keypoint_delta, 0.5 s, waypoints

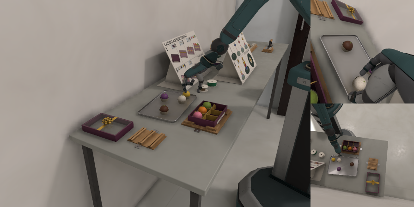R 163 458 1070, 0 100 6, -100 0 7, 28, tips 15 17 124, 15 76 126, 6 44 73. Base. Camera 548, -1 44 90, 100 3 0

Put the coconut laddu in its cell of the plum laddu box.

R459527549503499475496500492t500500500i500500500m500500501 B500500500
